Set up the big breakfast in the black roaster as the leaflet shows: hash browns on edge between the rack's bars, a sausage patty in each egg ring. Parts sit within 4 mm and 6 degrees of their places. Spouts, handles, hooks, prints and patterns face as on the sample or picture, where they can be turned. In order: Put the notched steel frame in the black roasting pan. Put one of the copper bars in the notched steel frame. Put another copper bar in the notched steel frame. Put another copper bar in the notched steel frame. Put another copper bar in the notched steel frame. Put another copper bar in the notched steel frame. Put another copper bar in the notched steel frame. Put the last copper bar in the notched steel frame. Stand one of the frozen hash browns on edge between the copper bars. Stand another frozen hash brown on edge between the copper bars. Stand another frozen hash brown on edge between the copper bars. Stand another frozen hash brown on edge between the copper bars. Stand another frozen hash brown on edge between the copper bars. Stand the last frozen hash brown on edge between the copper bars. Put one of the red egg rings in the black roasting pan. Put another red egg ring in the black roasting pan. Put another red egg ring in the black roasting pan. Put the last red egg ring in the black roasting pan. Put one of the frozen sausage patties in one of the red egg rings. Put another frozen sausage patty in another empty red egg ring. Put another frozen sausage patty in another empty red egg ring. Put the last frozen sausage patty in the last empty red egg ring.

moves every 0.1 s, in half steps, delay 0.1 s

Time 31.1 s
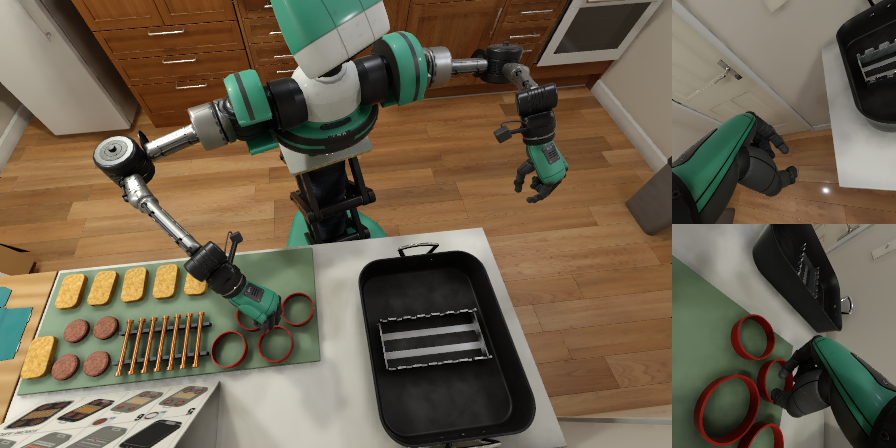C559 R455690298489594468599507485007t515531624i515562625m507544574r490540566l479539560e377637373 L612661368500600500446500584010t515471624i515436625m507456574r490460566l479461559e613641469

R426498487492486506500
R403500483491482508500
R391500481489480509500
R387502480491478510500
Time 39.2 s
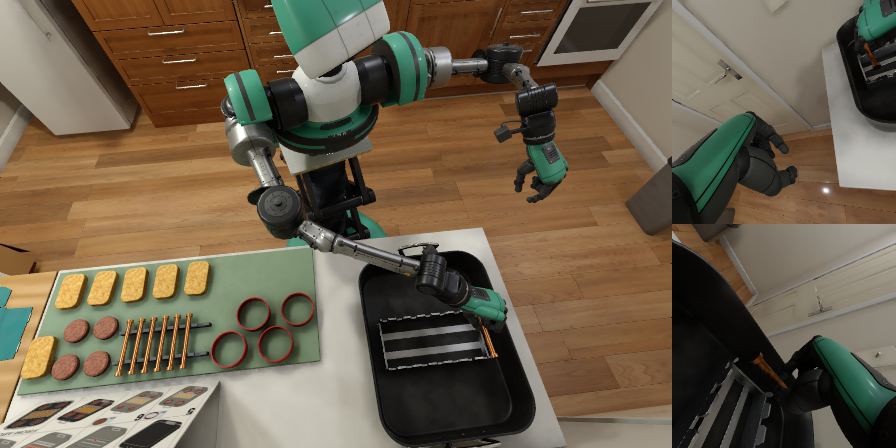C559 R582687295524586456597479512000t515537624i516558625m507544564r490541558l479541553e469644344 L613661369500600500446500584010t515471624i515436625m507456574r490460566l479461559e613641469

R503526497
R499510499
hold
hold
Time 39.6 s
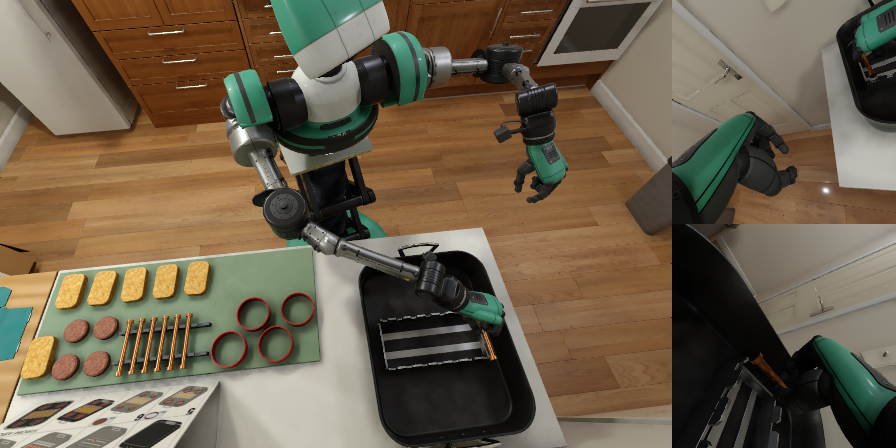C559 R583691295525586456597478512000t515537624i516558625m507544564r490541558l479541553e471648345 L612661368500600500446500584010t515471624i515436625m507456574r490460566l479461559e613641469

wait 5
R497506500
R497512500500502500500
R497520500501504501500
R500524500
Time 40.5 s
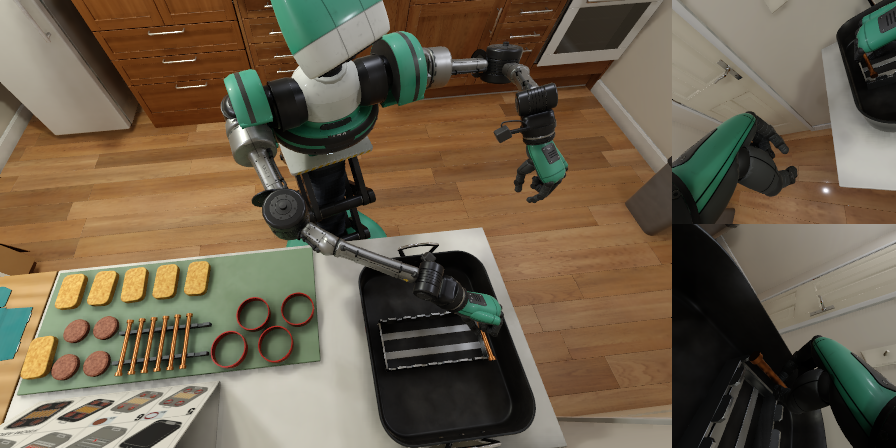C559 R583693295525586455597478512000t515537624i516558625m507544564r490541558l479541553e471649345 L612661369500600500446500584010t515471624i515436625m507456574r490460566l479461559e613641469

R500524500501502501500
R500520500
R499514499
R499512501t501505499i500495499r500501500
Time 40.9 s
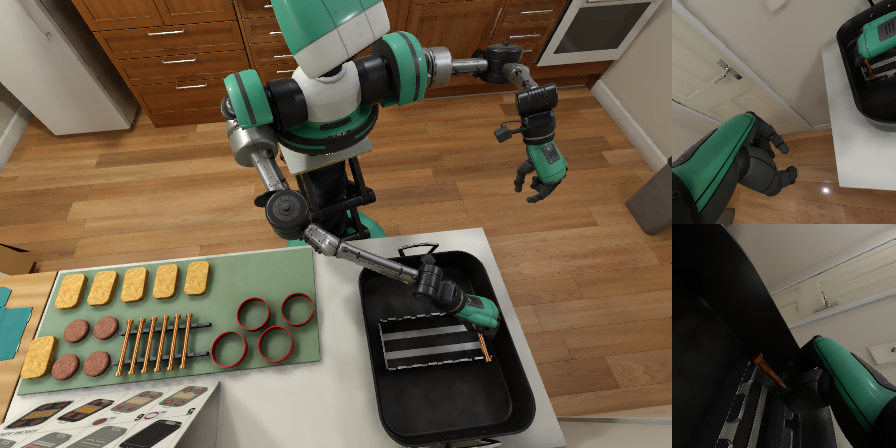C559 R583697294523587456597479510000t515537624i516558625m507544564r490541558l479541553e472651346 L612661369500600500446500584010t515471624i515436625m507456574r490460566l479461559e613641469

R500508500t500502500i500498500
Rt500499500i500501500r500499500
Rt500499500r500499500
Rt500498499i500502499
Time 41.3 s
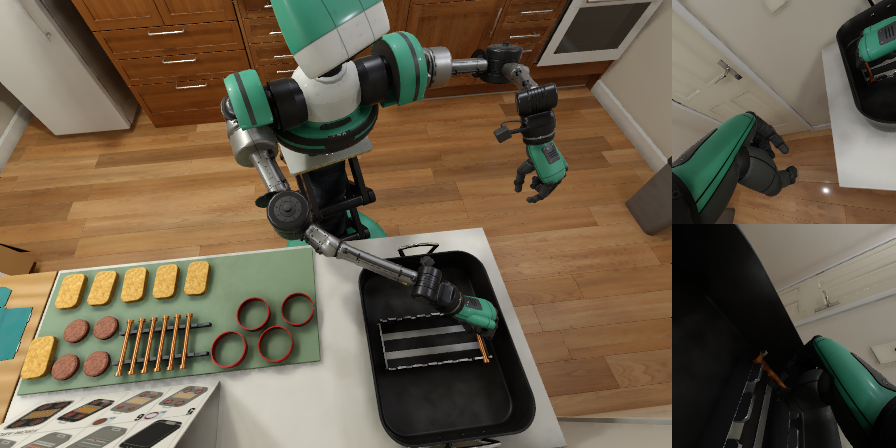C559 R583699294524587456597479510000t515536624i516558625m507544564r490542558l479541553e472652346 L612661369500600500446500584010t515471624i515436625m507456574r490460566l479461559e613641469

Rt500499500
Rt500499500i500501500
Rt501498500m500500502r500500502l500499502
Ri500501501m500500504l500499504
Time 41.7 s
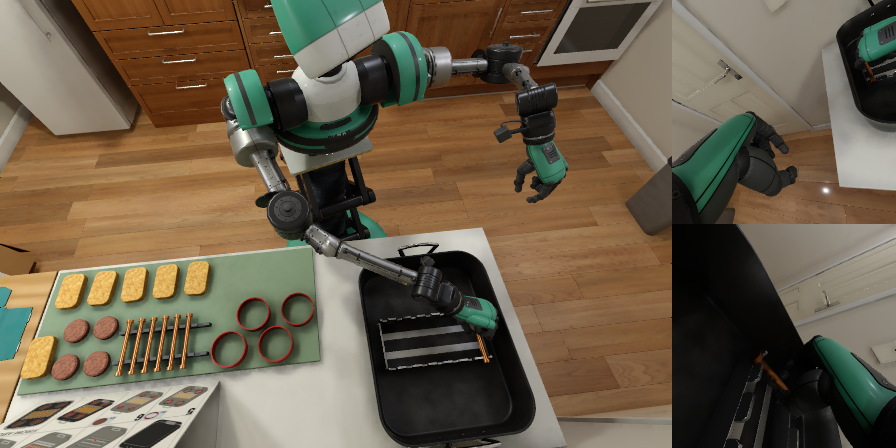C559 R583699294524587456597479510003t514534624i516560625m507544564r490541558l479541553e472652346 L612661369500600500446500584010t515471624i515436625m507456574r490460566l479461559e613641469

Rt500498500r500501504
Rm500497505r500500504l500500503
Rm499498504
Rm499499504l500500502
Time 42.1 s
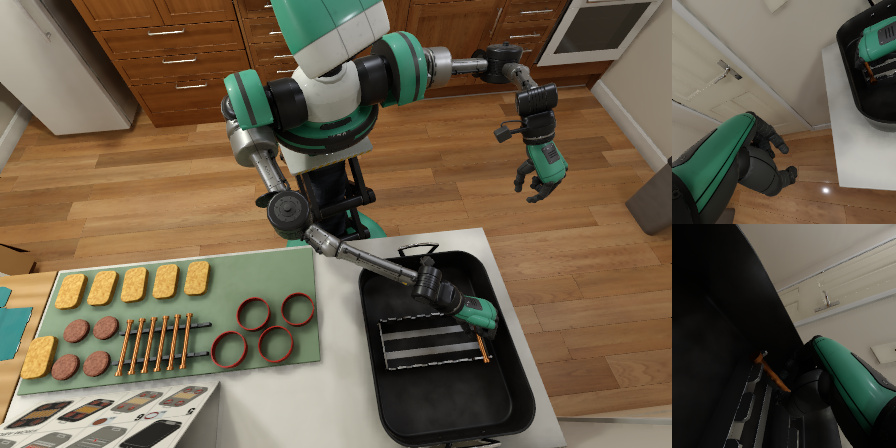C559 R583699294524587456597479510005t515532624i516561626m507542570r490541563l478540557e472652346 L612661369500600500446500584010t515471624i515436625m507456574r490460566l479461559e613641469

Ri499500500r500500502
R499492501m500501502
R499478501r500500502
R497462500m500501501r500499501l501499501
R496448499m500501501
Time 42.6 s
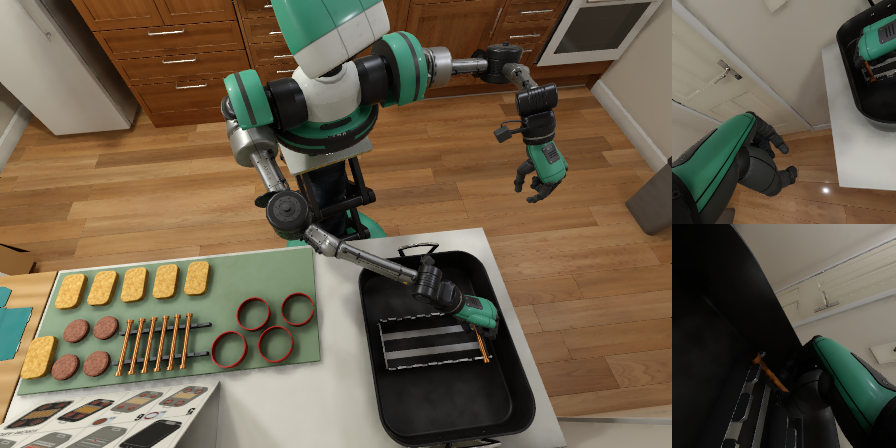C559 R583697295523587456597479510005t515532624i515562626m506543573r490541565l478540559e472651346 L612661369500600500446500584010t515471624i515436625m507456574r490460566l479461559e613641469

R486434498e478464483
R472424499e460456478
R446426498500500503500
R422438498
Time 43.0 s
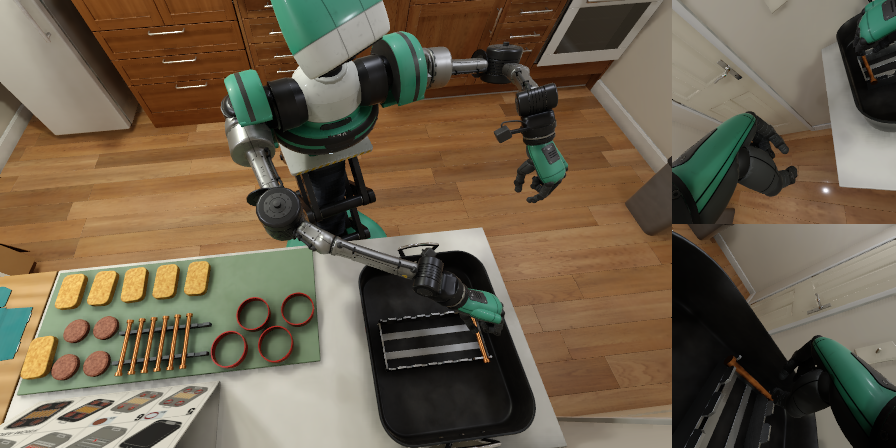C559 R580685294524586456597479510005t515532624i515562626m506543574r490540566l479539560e467644343 L613661369500600500446500584010t515471624i515436625m507456574r490460566l479461559e613641469

R402456499500500506500
R391474497499500507500
R385490497499500507500
R384504498500500508500e392494498
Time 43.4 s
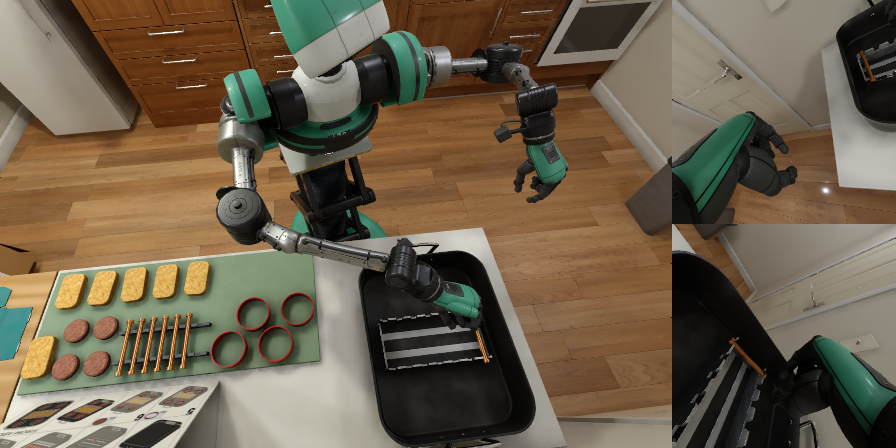C559 R562675294521587455598482510005t515532624i515562626m506543574r490540566l479539560e449639338 L612661369500600500446500584010t515471624i515436625m507456574r490460566l479461559e613641469

R384510498500500508500e397494505
R385512497500500508500e402496511
R385512497500498508500e403500518
R384512498502498510500e409498524
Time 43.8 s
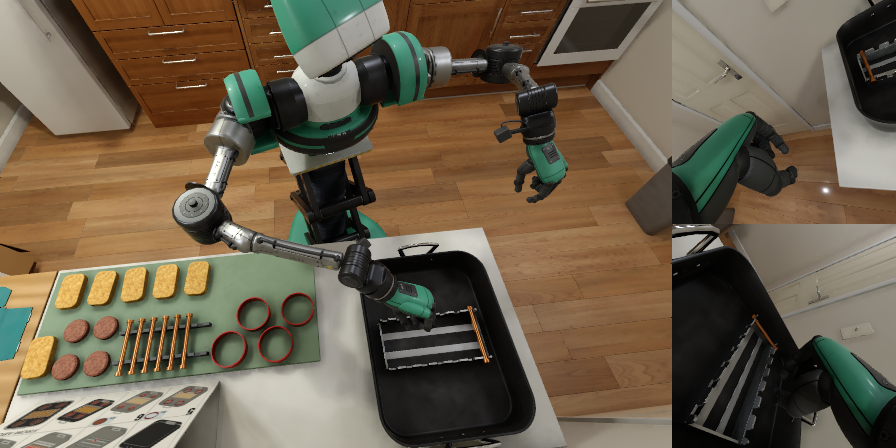C559 R539676293517587454599486510005t515532624i515562626m506543574r490540566l479539560e427639338 L612661369500600500446500584010t515471624i515436625m507456574r490460566l479461559e613641469

R384512498502500510500
R384514498499500510500
R384514496499500510500
R384514496500500508500
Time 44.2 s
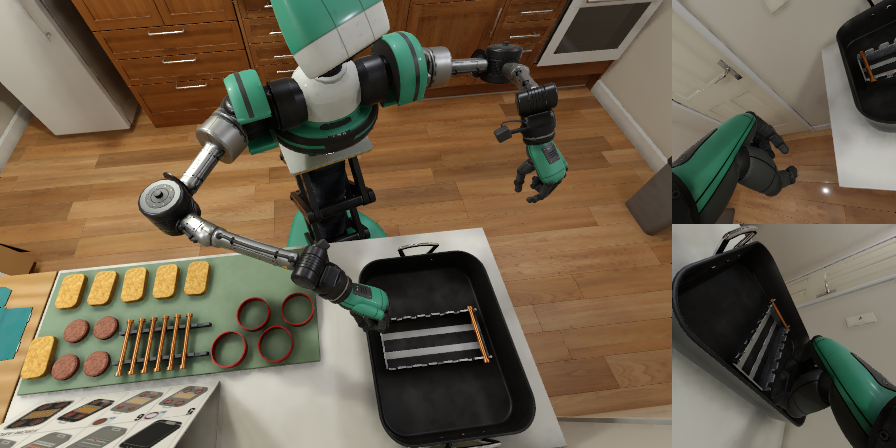C559 R516679292512588454599492510005t515532624i515562626m506543574r490540566l479539560e409639344 L612661369500600500446500584010t515471624i515436625m507456574r490460566l479461559e613641469

R385512497500500508500
R385512497500500508500
R385512497499500510500
R385510497499500510500
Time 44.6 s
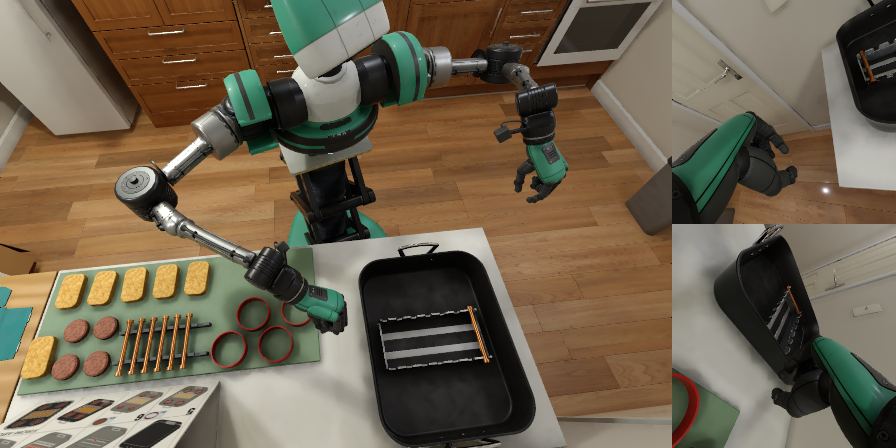C559 R492681292507588453599498511005t515532624i515562626m506543574r490540566l479539560e394639353 L612661369500600500446500584010t515471624i515436625m507456574r490460566l479461559e613641469

R385512497500498508500
R385512497500498508500
R385510497500500508500
R387510498500500508500
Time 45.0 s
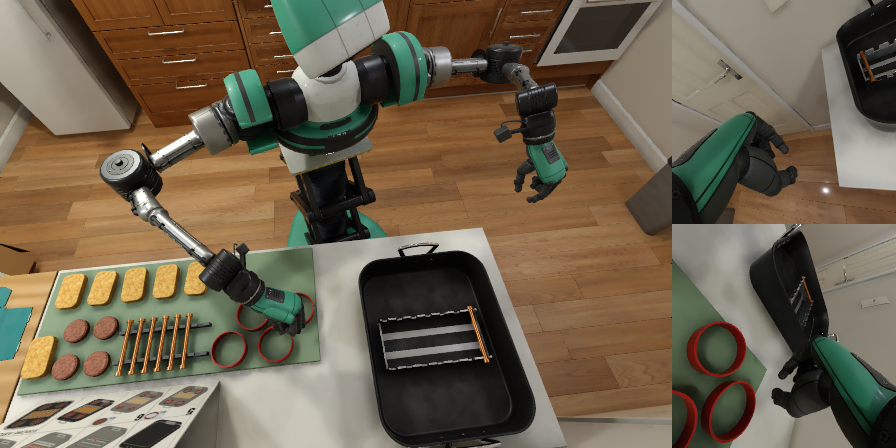C559 R469684291502588452599503511005t515532624i515562626m506543574r490540566l479539560e382638365 L612661369500600500446500584010t515471624i515436625m507456574r490460566l479461559e613641469

R385512497500500508500
R385512497499500510500
R385512497499500510500
R388512497500500508500
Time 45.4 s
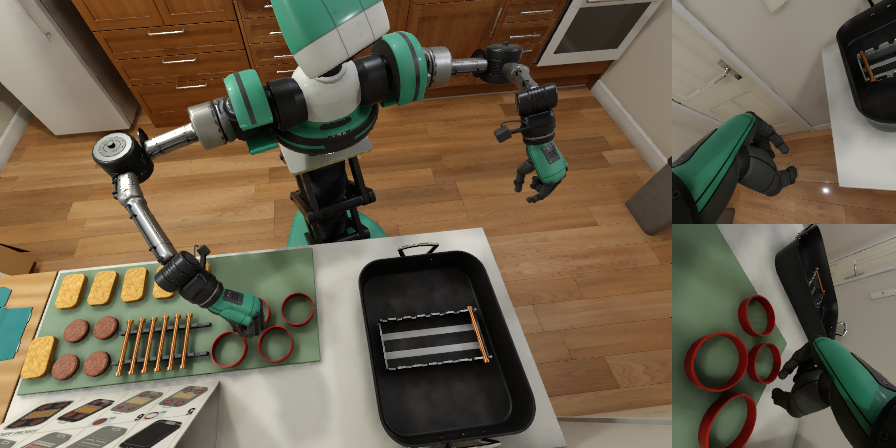C559 R445686290497588452599509511005t515532624i515562626m506543574r490540566l479539560e375636376 L612661369500600500446500584010t515471624i515436625m507456574r490460566l479461559e613641469

R388514497500500508500
R388514497499500507500e485500535
R392520498499500507500e486504531
R402522499499500507500
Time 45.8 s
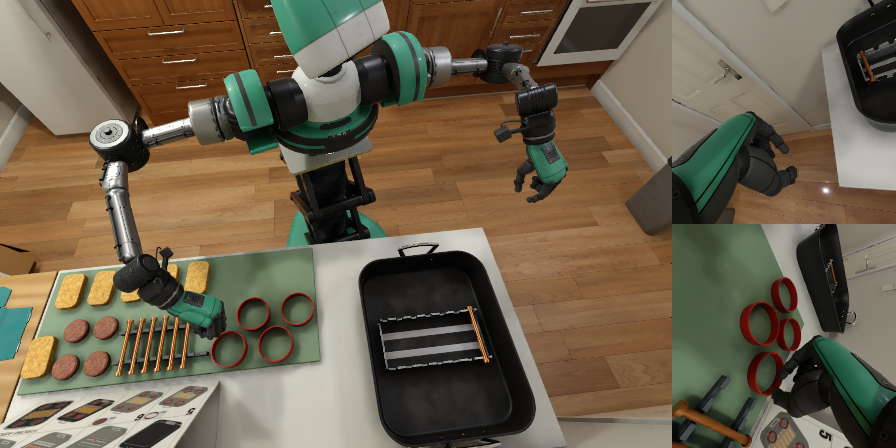C559 R422689289493587451598515511005t515532624i515562626m506543574r490540566l479539560e372635384 L612661369500600500446500584010t515471624i515436625m507456574r490460566l479461559e613642469

R425522497499500507500
R449528500500500506500
R474522499
hold
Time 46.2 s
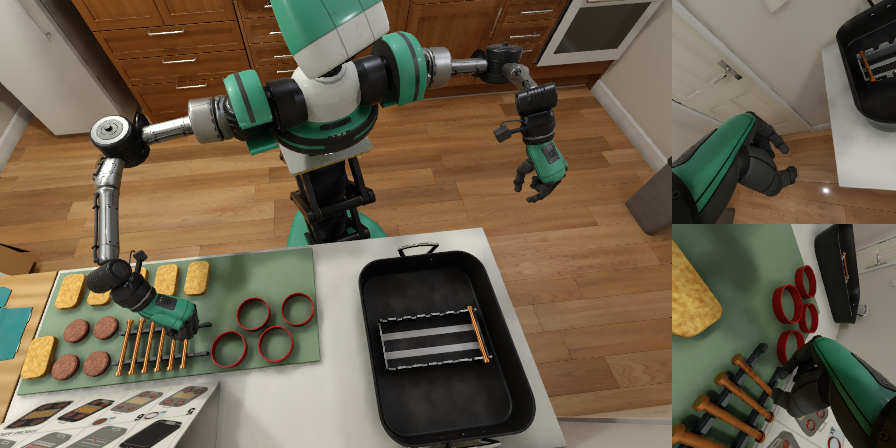C559 R406694289489586451598519512005t515532624i515562626m506543574r490540566l479539560e370635387 L612661369500600500446500584010t515471624i515436625m507456574r490460566l479461559e613642469

R500502500
hold
hold
R503504500
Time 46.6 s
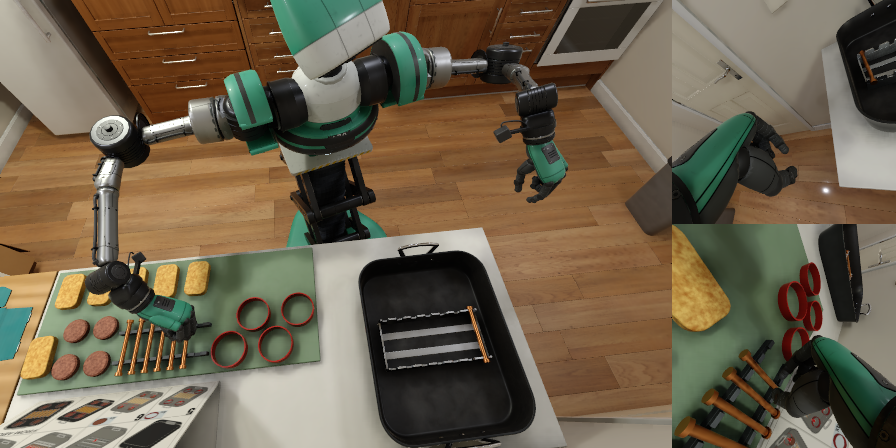C559 R405695289489586451597519511005t515532624i515562626m506543574r490540566l479539560e370635387 L612661369500600500446500584010t515471624i515436625m507456574r490460566l479461559e613642469

R503510500500500503500
R503516500
R501520499
R500522500
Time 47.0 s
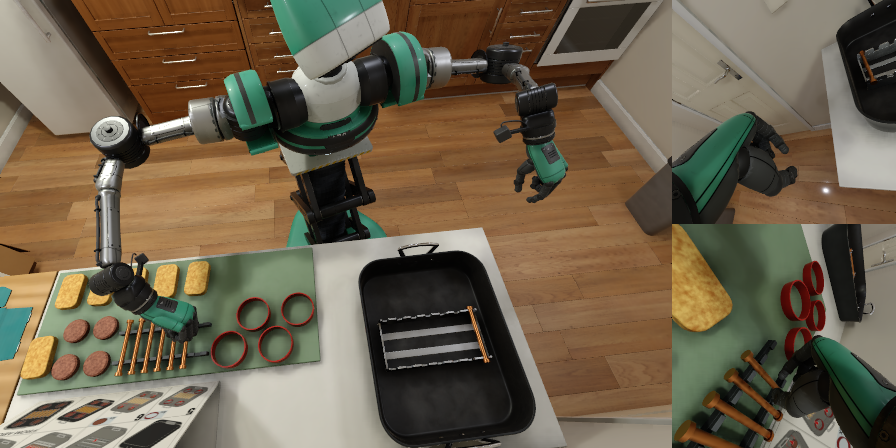C559 R405697289488586451597520511005t515532624i515562626m506543574r490540566l479539560e371635387 L612661369500600500446500584010t515471624i515436625m507456574r490460566l479461559e613642469

R500520500
R500516500
R500512500
hold
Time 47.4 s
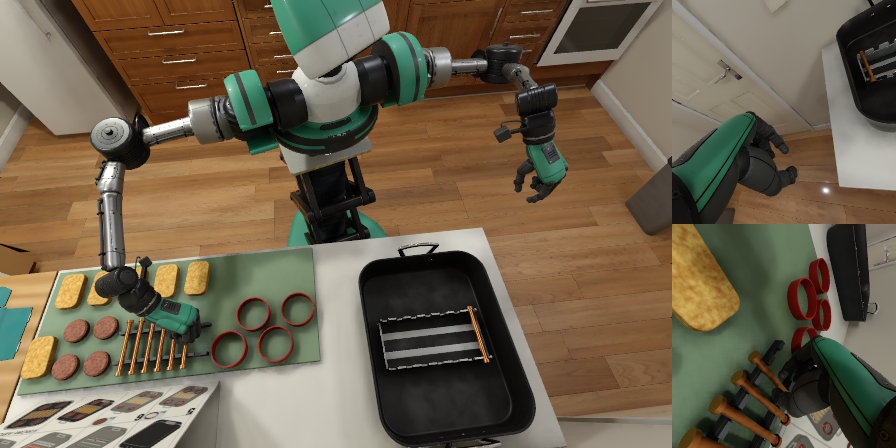C559 R405701289488586451597520511005t515532624i515562626m506543574r490540566l479539560e371636386 L612661369500600500446500584010t515471624i515436625m507456574r490460566l479461559e613642469

R500502500
hold
Rt500504501i501494500
hold
Rt500505500i501494500
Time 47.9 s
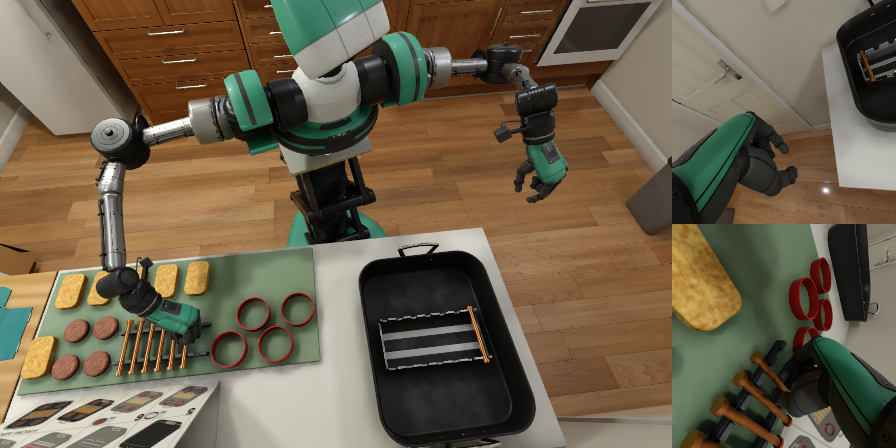C559 R405702288488586451597520511004t515533624i515560626m506543574r490540566l479539560e371636386 L612661369500600500446500584010t515471624i515436625m507456574r490460566l479461559e613642469

Rt500502500i500498500
Rt501506498i501494498m500500499l500500499
Rt501509497i501492497m500500497r500500497l500500497
hold
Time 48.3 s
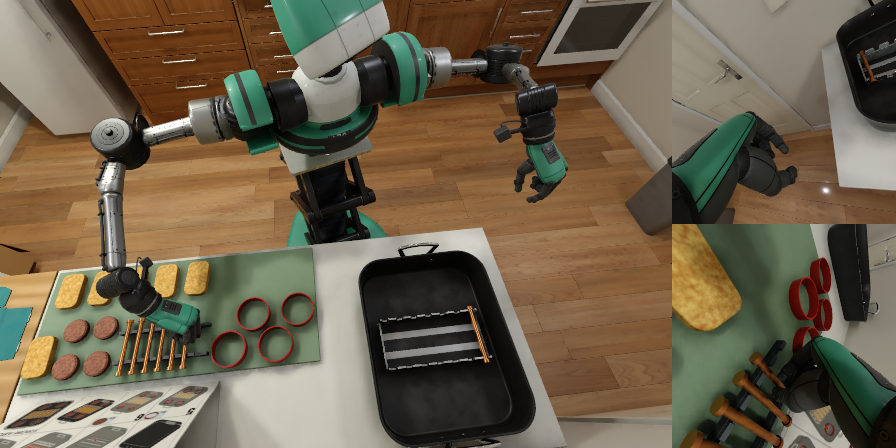C559 R405702288488586451597520511000t515535625i516557626m506543574r490540566l479539559e371636386 L612661369500600500446500584010t515471624i515436625m507456574r490460566l479461559e613642469

Rt501509497i501491497m500500497r500500497l501500497
Rm500500497r500500497
Rt501508498m500500497l500501498
Rm500500497r500500497l500501498
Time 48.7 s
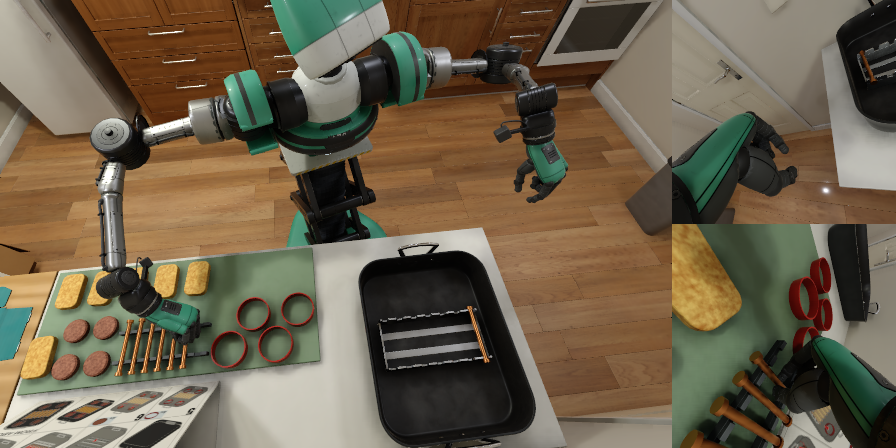C559 R405702288488586451597520511000t515536624i516556626m506544570r491540562l479539556e371636386 L612661369500600500446500584010t515471624i515436625m507456574r490460566l479461559e613642469

R500498500
R500486500m500500497r499501498l500501498
R503470500
R513456501
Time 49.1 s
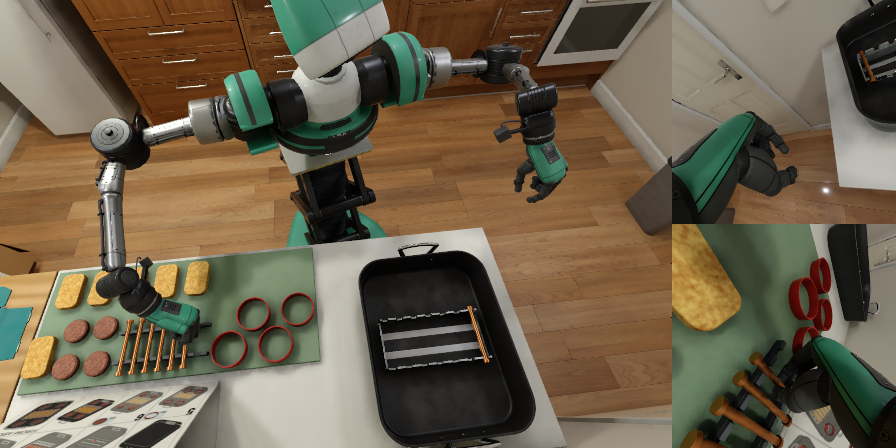C559 R405701288488586451597520511000t515536625i516556626m506544567r490540559l479540553e371636386 L612661369500600500446500584010t515471624i515436625m507456574r490460566l479461559e613642469

R527450503m500501499r500501499
R555450501
R582454501
R603464501500500497500
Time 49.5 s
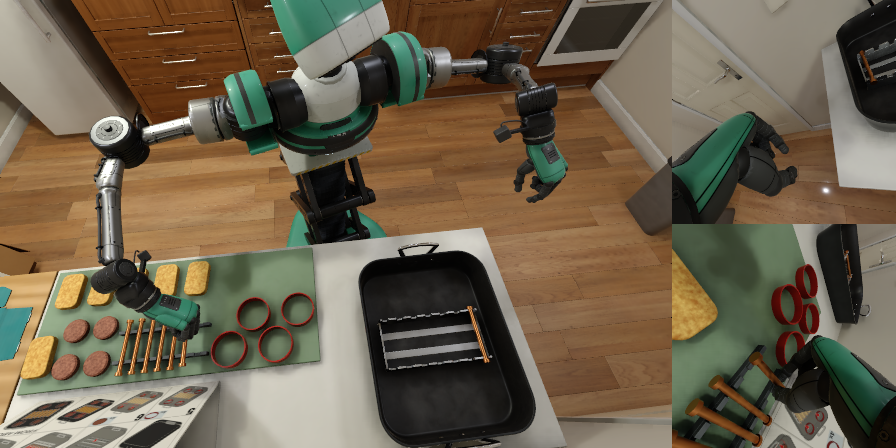C559 R411692289488586451597520511000t515536625i516556626m506545565r490541558l479541552e371635386 L612661369500600500446500584010t515471624i515436625m507456574r490460566l479461559e613642469

R612474503501500496500
R615482503500500494500
R616486502501500493500
R616488502501500493500
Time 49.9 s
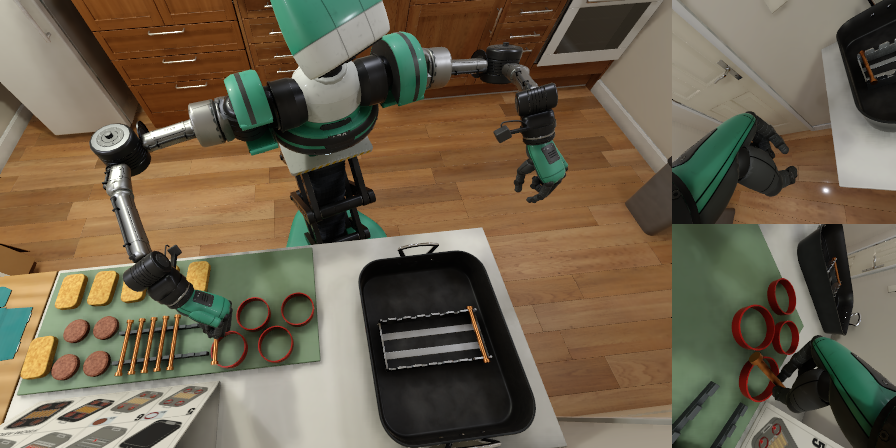C559 R433686289490587451598518511000t515536625i516556626m506545565r490541558l479541552e373636379 L612661369500600500446500584010t515471624i515436625m507456574r490460566l479461559e613642469

R615490503501500493500
R615490503498500493500e532502446
R615490503498500493500
R615488503500500492500
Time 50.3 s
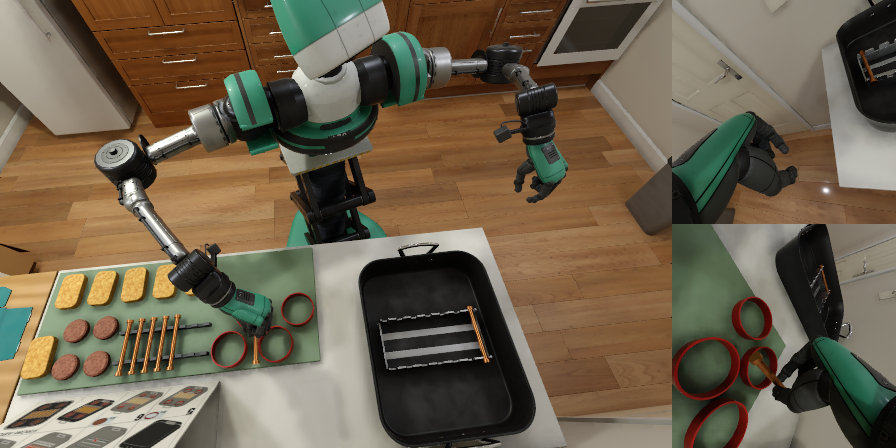C559 R456684290493587452598514511000t515536625i516556626m506545565r490541558l479541552e379637369 L612661368500600500446500584010t515471624i515436625m507456574r490460566l479461559e613642469

R615492503
R613490502501498493500
R615490503501498493500
R615490503500500492500
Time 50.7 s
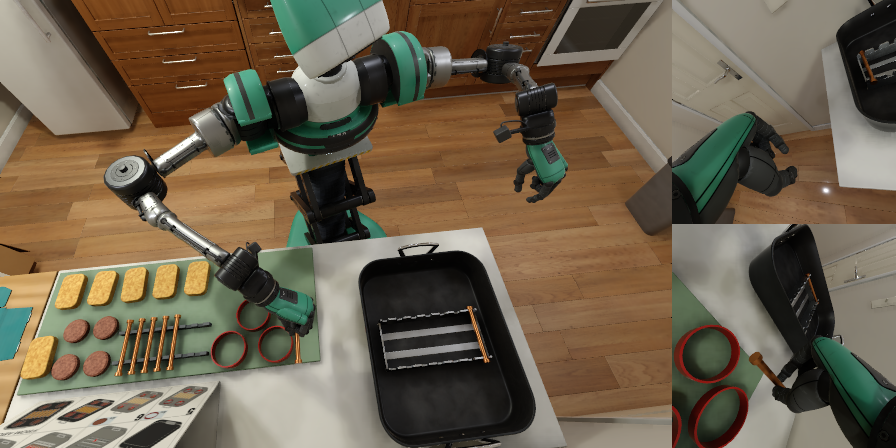C559 R480682290497588452599509512000t515536625i516556626m506545565r490541558l479541552e390638357 L612661369500600500446500584010t515471624i515436625m507456574r490460566l479461559e613641469

R615490503498500493500e569498449
R615490503498500493500
R615490503501500493500
R615490503501500493500
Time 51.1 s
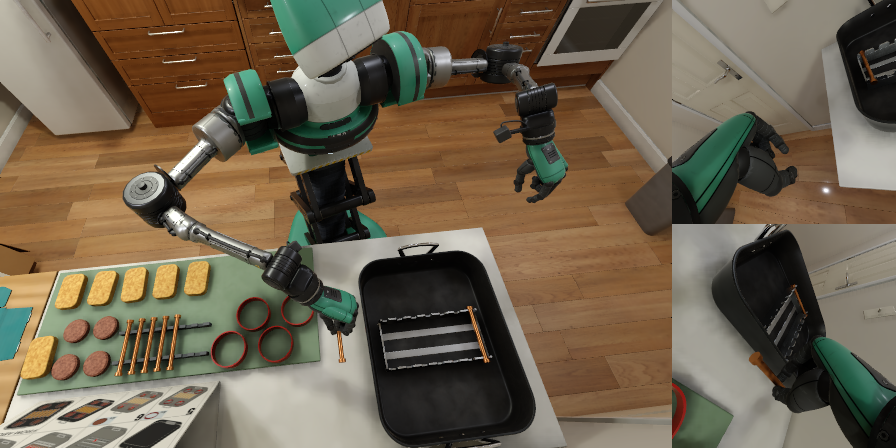C559 R503680291502588452599505512000t515536625i516556626m506545565r490541558l479541552e404638347 L612661369500600500446500584010t515471624i515436625m507456574r490460566l479461559e613641469

R613490502501500493500
R615490503498500493500e589496472
R615490503498500493500e592494478
R615490503498498493500e598496483
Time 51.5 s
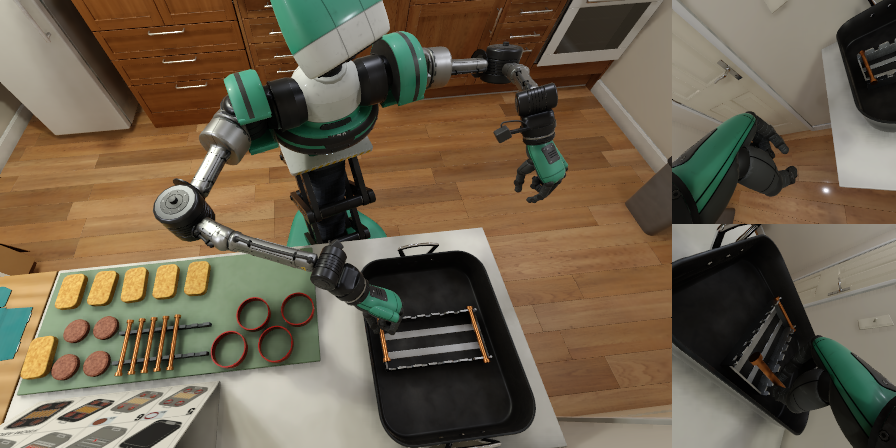C559 R527679292505588454599500512000t515536625i516556626m506545565r490541558l479541552e422639339 L612661369500600500446500584010t515471624i515436625m507456574r490460566l479461559e613641469

R613492502501498493500e600500490
R615494500500500492500
R615502500500500492500
R611516502500500492500
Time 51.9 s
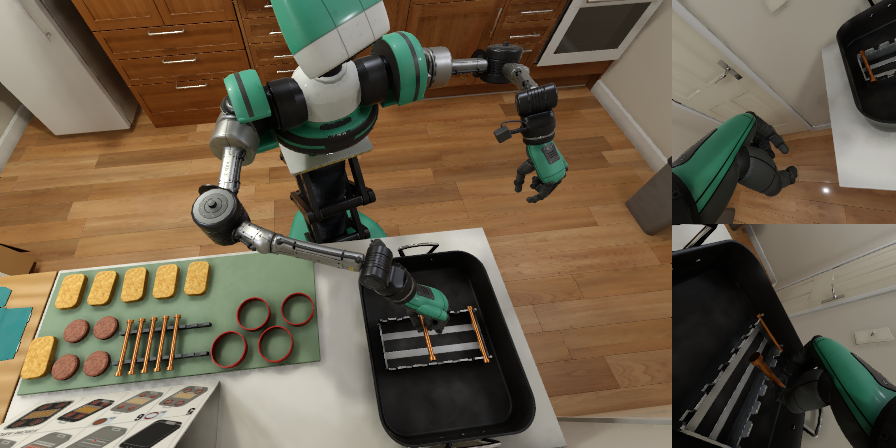C559 R550677293509588454599496512000t515536625i516556626m506545565r490541558l479541552e442638337 L612661369500600500446500584010t515471624i515436625m507456574r490460566l479461559e613641469

R601530501498500493500
R578548502498500493500
R554558500500500494500
R528556498
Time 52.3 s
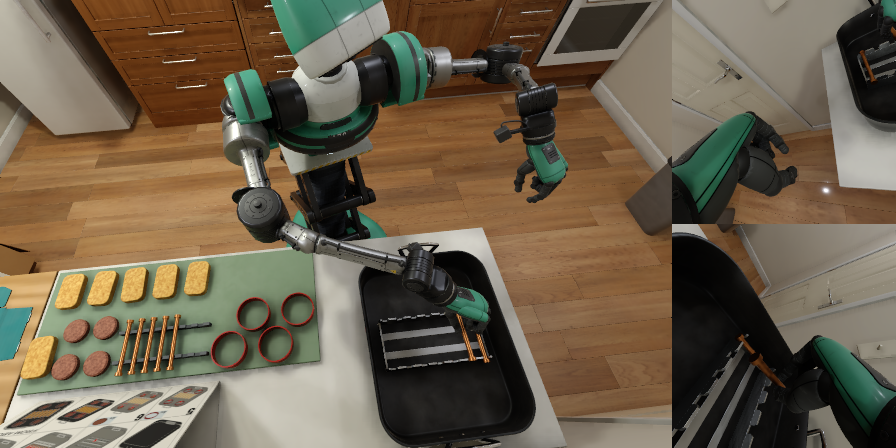C559 R571683293513588454599491512000t515536625i516556626m506545565r490541558l479541552e462642341 L613661369500600500446500584010t515471624i515436625m507456574r490460566l479461559e613641469

R513544498498500496500e513518506
R501526499e501508501
hold
hold
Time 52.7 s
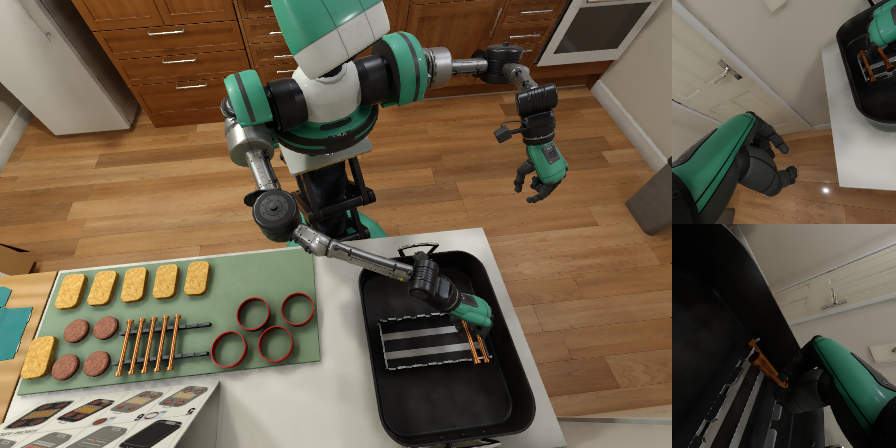C559 R575692293515588454599489512000t515536625i516556626m506545565r490541558l479541552e467647343 L612661368500600500446500584010t515471624i515436625m507456574r490460566l479461559e613642469

R499500501
hold
R499502501
R497506503500502500500
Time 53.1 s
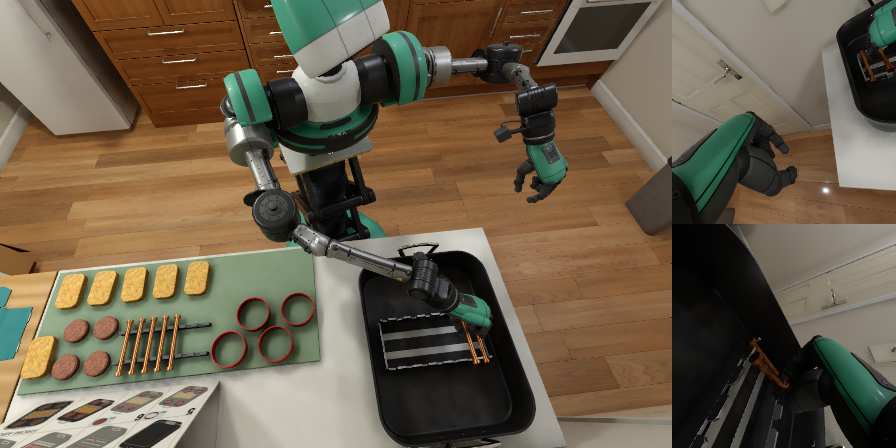C559 R575692293515587454599489512000t515536625i516556626m506545565r490541558l479541552e466647343 L612661369500600500446500584010t515471624i515436625m507456574r490460566l479461559e613641469

R498512506
R499516504501502499500
R499518501
R497516500
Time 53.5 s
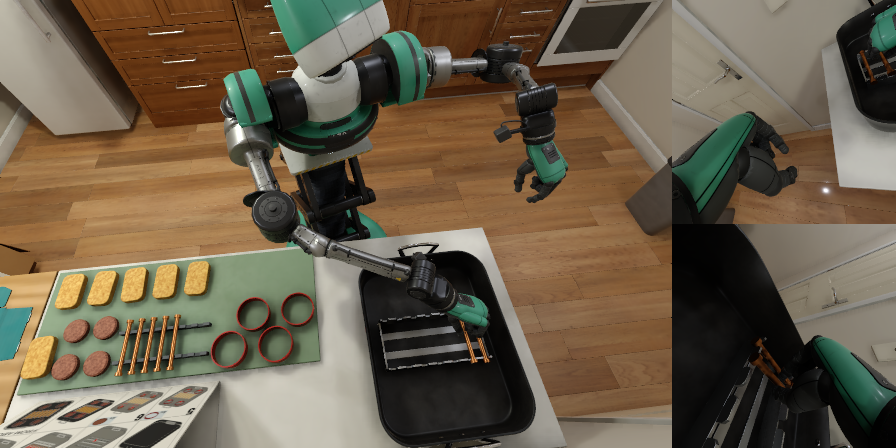C559 R574695294515588454599488511000t515536625i516556626m506545565r490541558l479541552e466648343 L612661369500600500446500584010t515471624i515436625m507456574r490460566l479461559e613641469

R499514501
R499514501
R500510500t501504499i501496499
Rt500499500i500499500
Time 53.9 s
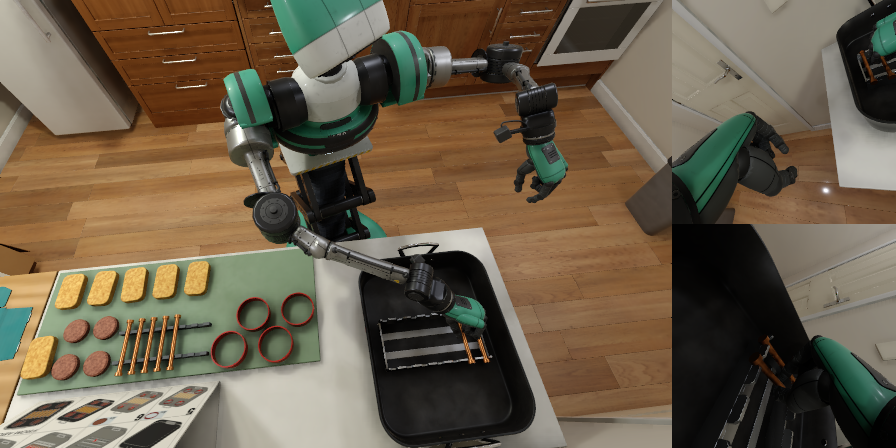C559 R574698294515588454599488511000t515536625i516556626m506545565r490541558l479541552e466649343 L612661369500600500446500584010t515471624i515436625m507456574r490460566l479461559e613641469

Ri500501500
Rt500499500i500501500
Rt500498500i500502500
Rt500497500i499503500
